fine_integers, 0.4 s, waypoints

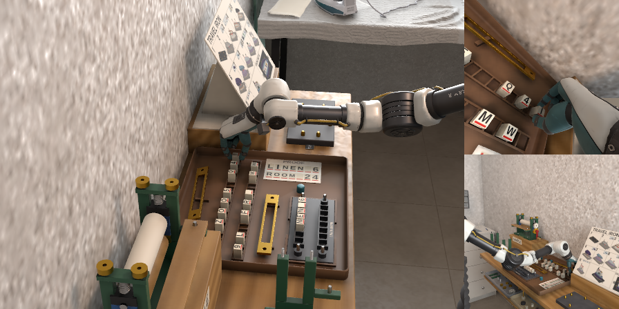R 476 -680 896, -9 -13 -99, 85 -52 -1, 7, tips 15 30 125, 16 61 126, 6 44 74, -10 40 66, -21 39 59. Base. Camera 1086 721 1874, -33 -77 -54, -92 40 -1
47611,-67963,89611,26734,14970,-2144,686,1504,3049,12491,1580,6075,12611,626,4395,7388,-1022,3990,6649,-2116,3930,5949,0,0,0

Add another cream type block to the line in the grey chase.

47611,-67945,89535,26743,14974,-2143,0,1614,4376,12075,1768,4739,12090,626,4395,7089,-1022,3990,6349,-2116,3930,5649,-14,-75,-4
